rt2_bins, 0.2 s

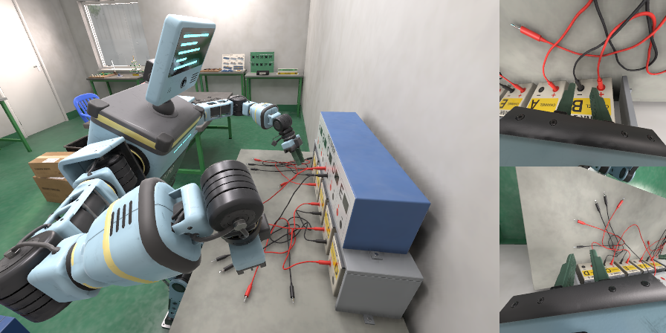R 475 -429 1066, 3 34 -94, -38 88 30, 28. L 623 280 888, 46 -25 -85, 46 89 -1, 28. Base. Camera 529 -728 1444, -13 85 -51, 99 14 -3

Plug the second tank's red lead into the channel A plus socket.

0 128 128 128 128 128 128 191 118 116 128 129 127 70 189 128 128 128
